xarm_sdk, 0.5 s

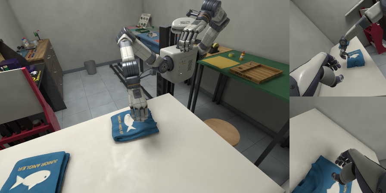R 421 -608 902, -4 2 -100, 96 -28 -4, 30, tips 15 24 124, 21 68 125, 4 71 125, -13 71 122, -28 72 109. L 370 -306 1144, 5 -25 -97, -13 96 -25, 22, tips 15 -28 124, 21 -66 125, 4 -65 125, -13 -67 121, -28 -68 109. Base. Camera 853 -847 1362, -70 42 -58, 54 84 -5
right.set_servo_cartesian([421.3, -607.6, 901.7, -177.7, -0.2, 73.8])
right.set_gripper_position(269)
right.move_thumb(15.1, 24.1, 124.2)
right.move_index(20.9, 68.4, 125.0)
right.move_middle(4.3, 70.5, 125.0)
right.move_ring(-12.6, 70.9, 121.8)
right.move_little(-28.0, 72.3, 109.2)
left.set_servo_cartesian([369.9, -306.0, 1143.5, -165.4, 0.9, -172.1])
left.set_gripper_position(198)
left.move_thumb(15.1, -28.1, 124.3)
left.move_index(21.2, -65.5, 125.2)
left.move_middle(4.4, -65.5, 125.0)
left.move_ring(-12.7, -66.5, 121.3)
left.move_little(-27.6, -68.0, 109.4)
base.move(0.0, 0.0, 0.0)

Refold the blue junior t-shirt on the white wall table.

right.set_servo_cartesian([442.3, -590.1, 876.5, -173.1, -0.2, 72.5])
right.set_gripper_position(277)
right.move_thumb(15.0, 23.5, 124.5)
right.move_index(21.0, 69.5, 125.3)
right.move_middle(4.3, 69.7, 125.0)
right.move_ring(-12.7, 71.2, 121.1)
right.move_little(-27.9, 72.2, 109.2)
left.set_servo_cartesian([369.8, -306.4, 1143.4, -165.4, 0.8, -172.2])
left.set_gripper_position(203)
left.move_thumb(15.2, -27.5, 124.5)
left.move_index(21.2, -66.1, 125.6)
left.move_ring(-12.6, -66.6, 121.3)
left.move_little(-27.5, -67.5, 109.4)
